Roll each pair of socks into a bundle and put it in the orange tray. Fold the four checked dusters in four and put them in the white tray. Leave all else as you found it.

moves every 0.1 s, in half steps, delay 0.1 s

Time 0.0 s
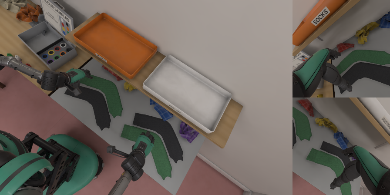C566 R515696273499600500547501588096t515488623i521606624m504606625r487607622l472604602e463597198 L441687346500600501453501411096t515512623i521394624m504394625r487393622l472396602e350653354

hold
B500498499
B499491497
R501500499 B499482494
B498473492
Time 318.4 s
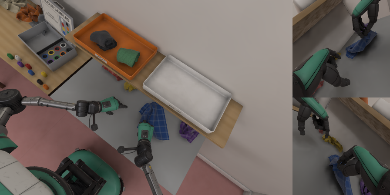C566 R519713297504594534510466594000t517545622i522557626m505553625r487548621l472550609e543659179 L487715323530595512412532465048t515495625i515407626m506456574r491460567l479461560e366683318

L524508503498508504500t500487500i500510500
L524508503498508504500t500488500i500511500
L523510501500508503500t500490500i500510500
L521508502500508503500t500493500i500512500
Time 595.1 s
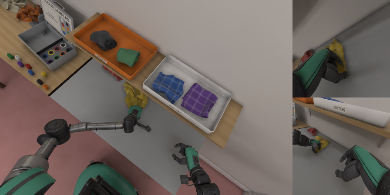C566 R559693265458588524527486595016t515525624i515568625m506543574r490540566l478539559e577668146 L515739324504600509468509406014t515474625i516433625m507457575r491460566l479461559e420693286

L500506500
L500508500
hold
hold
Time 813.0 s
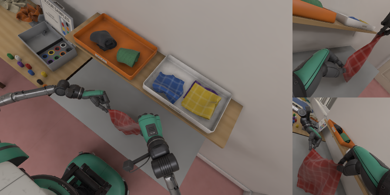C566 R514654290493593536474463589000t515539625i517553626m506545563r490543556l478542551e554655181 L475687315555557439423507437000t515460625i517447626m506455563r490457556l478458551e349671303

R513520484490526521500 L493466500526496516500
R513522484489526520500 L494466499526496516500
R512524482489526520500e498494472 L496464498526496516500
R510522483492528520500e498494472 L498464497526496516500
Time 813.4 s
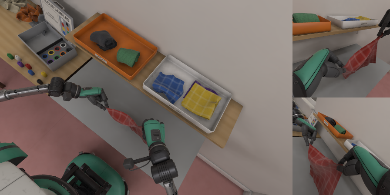C566 R517660285484594531502469595000t515539625i517553626m506545563r490543556l478542551e554655175 L473679315548576456424512437000t515460625i517447626m506455563r490457556l478458551e349665305

R509522484492528520500e498496477 L498464497527496515500e520486515
R507524485490526521500 L499464496527496515500
R508522487489526520500 L501462494526496516500
R506522488491522516500 L501470494522496514500
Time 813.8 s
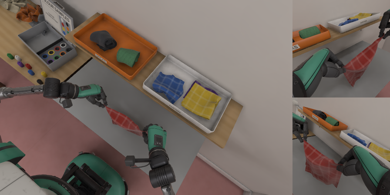C566 R519665282475592530526477594000t515539625i517553626m506545563r490543556l478542551e553655169 L473672315540588474424516437000t515460625i517447626m506455563r490457556l478458551e353662308

R504516492495516513500 L499476496517496510500
R502510496496510508500 L499486498509498506500
L500494500504500502500
hold
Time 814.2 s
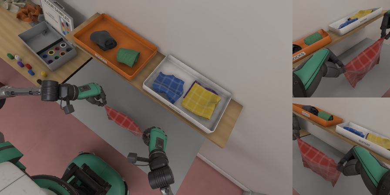C566 R520668280471591529537483591000t515539625i516553626m506545563r490543556l478542551e553655167 L472668315535592484425517437000t515460625i517447626m506455563r490457556l478458551e358662312

L500500500
hold
R499498498
L499500498
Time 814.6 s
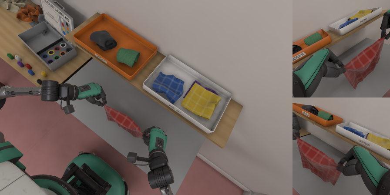C566 R520668280471591529537483591000t515539625i516553626m506545563r490543556l478542551e553655168 L472668315535593485424518437000t515460625i517447626m506455563r490457556l478458551e359662312

hold
L501500497
L502500499
hold
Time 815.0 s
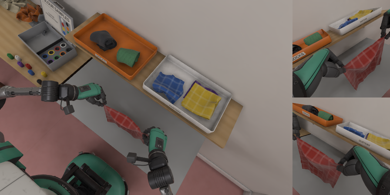C566 R519668280471591529537483591000t515539625i516553626m506545563r490543556l478542551e553655168 L472668315535592485424518437000t515460625i517447626m506455563r490457556l478458551e358662312

hold
hold
hold
hold
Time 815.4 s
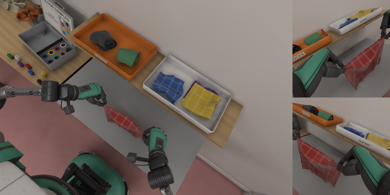C566 R520668280471591529537483591000t515539625i516553626m506545563r490543556l478542551e553655168 L473668315535592485424518437000t515460625i517447626m506455563r490457556l478458551e359662312

hold
hold
hold
hold
hold
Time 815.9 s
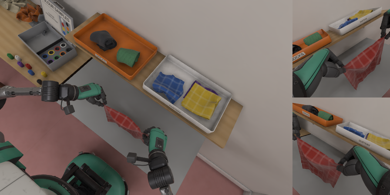C566 R520668280471591529537483591000t515539625i516553626m506545563r490543556l478542551e553655168 L473668315535592485424518437000t515460625i517447626m506455563r490457556l478458551e359662312

hold
hold
hold
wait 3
R498512494503500498500 L492512496501500497500
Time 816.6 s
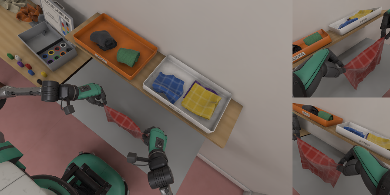C566 R520668280471591529537483591000t515539625i516553626m506545563r490543556l478542551e553655168 L473668315535592484424518437000t515460625i517447626m506455563r490457556l478458551e359662312

R498526487505500497500 L487526492501500494500
R497538485507500495500 L485538493503500493500
R499544488508500494500 L491544497503500493500
R507544503511500495500 L500542507504500492500
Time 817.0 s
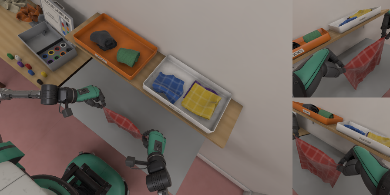C566 R519673278473591532537479591000t515539625i517553626m506545563r490543556l478542551e551655163 L471673314538591486425521437000t515460625i517447626m506455563r490457556l478458551e353661308

R515538519511500495500 L512538521508500490500
R524532532509500496500 L523530533509500492500
R527524539509500496500 L527524539507500493500
R527522539512500496500 L527522539506500491500
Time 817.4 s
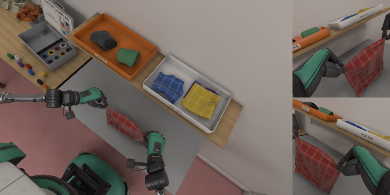C566 R521680281476590538536472589000t515539625i517553626m506545563r490543556l478542551e551657161 L472680317543590489426528438000t515460625i517447626m506455563r490457556l478458551e350664306

R526524538512500496500 L526526538508500490500
R525528536509500496500 L525528536507498493500
R527532535508500497500 L525532536507498493500
R526536533508500497500 L524536535505500494500
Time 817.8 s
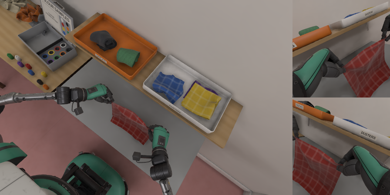C566 R529686291479587545535464586000t515539625i517553626m506545563r490543556l478542551e551662165 L479686326549587494428536440000t515460625i517447626m506455563r490457556l478458551e355669308

R522538531508500497500 L522540531505500494500
R521540530508502497500 L521540530e517518503
R519542528 L519542528504500495500
R518544526503500498500e499516523 L519542528
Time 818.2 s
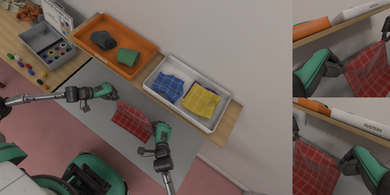C566 R534695298481585550534458584000t515539625i517553626m506545563r490543556l478542551e551667170 L484695334552585497430541442000t515460625i517447626m506455563r490457556l478458551e358674308

R520544525503500498500 L518544526502498496500
R519544524506500498500 L516546523504498495500
R516548520506500498500 L514548520504500495500
R510542515 L510540518503500498500
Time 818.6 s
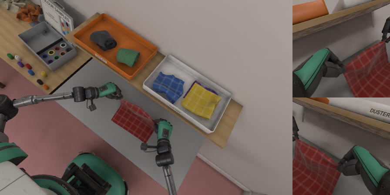C566 R538705304482583552533456583000t515539625i517553626m506545563r490543556l478542551e550672174 L489705339555584499431544442000t515460625i517447626m506455563r490457556l478458551e362679308

R507530510503500498500 L506530513503500498500
R506516505 L503516505
R501504502
L500498500
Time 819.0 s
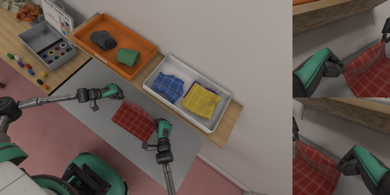C566 R540712306482582554533453582000t515539625i517553626m506545563r490543556l478542551e549676176 L490712342556583500432546443000t515460625i517447626m506455563r490457556l478458551e365682307

hold
hold
hold
hold
R502498499 L498498501
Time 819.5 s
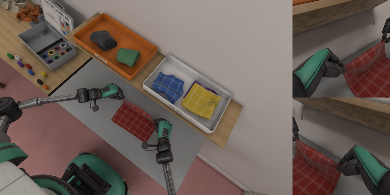C566 R540712306483582554533453582000t515539625i517553626m506545563r490543556l478542551e549676176 L491712342556583500432547443000t515460625i517447626m506455563r490457556l478458551e365683307

hold
R500498500
hold
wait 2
R500500500 L502500499502498499500
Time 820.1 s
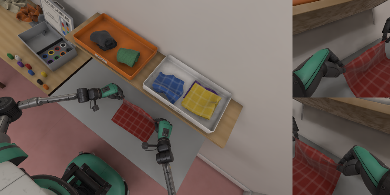C566 R540712306483582554533453582000t515539625i517553626m506545563r490543556l478542551e549676176 L490712342556583500432547443000t515460625i517447626m506455563r490457556l478458551e365682307

R502510496502498499500 L499510491502496499500
R500522490506496498500 L495522482502494496500
R497532482508496497500 L491532472504494495500
R493536476508496497500 L486536466505494494500
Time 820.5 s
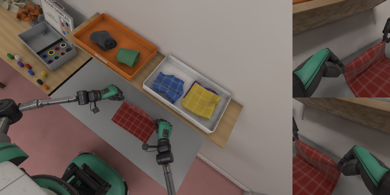C566 R540714305482581555531451582000t515539625i517553626m506545563r490543556l478542551e549677175 L490714341557582503434548442000t515460625i517447626m506455563r490457556l478458551e364686305

R487540470508496497500 L482538464507496493500
R483540465508498497500 L482540464507498493500
R481540465508500497500 L482540464505500494500
R481540465509500499500 L479538466505500494500
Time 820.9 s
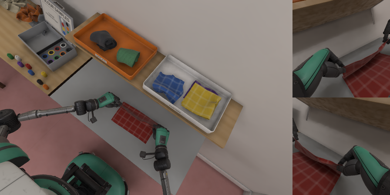C566 R538722299483579559528446579000t515539625i517553626m506545563r490543556l478542551e545683169 L487722333561579508438554443000t515460625i517447626m506455563r490457556l478458551e360695295

R478538464509500499500 L479536466507500493500
R478536464508500497500 L479536466507500493500
R481532469508500497500 L481532469505500494500
R486524476506500498500 L484524477
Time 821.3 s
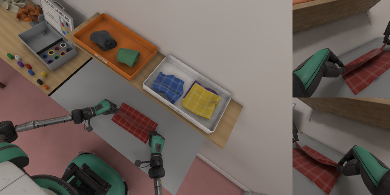C566 R533730292485575564527441576000t515539625i517553626m506545563r490543556l478542551e536693160 L482730326565575511441560446000t515460625i517447626m506455563r490457556l478458551e355703283

R493514486 L492512488502498499500
R498504497 L498504497
hold
hold
